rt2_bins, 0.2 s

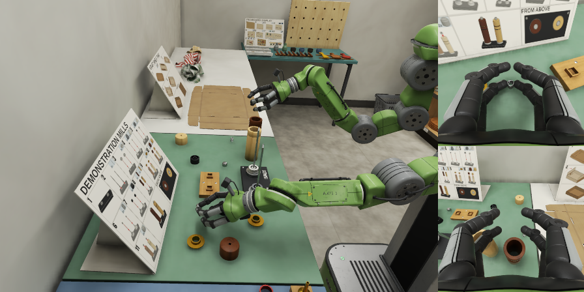R 658 -277 1015, 90 8 -44, 8 -100 0, 35, tips 18 -26 147, 18 25 146, -18 26 147, -18 -26 147. L 846 177 851, 80 -29 -53, -34 -94 0, 4, tips 18 11 145, 18 -9 145, -18 -13 146, -18 12 146. Base. Camera 845 821 1480, -4 -85 -52, -100 2 5

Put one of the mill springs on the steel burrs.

0 128 128 128 128 128 128 185 128 128 128 128 128 128 128 128 128 128 128 128 114 118 155 128 128 137 248 128 128 128 128 128 128 128 128 128 128 128 128 128 128 128
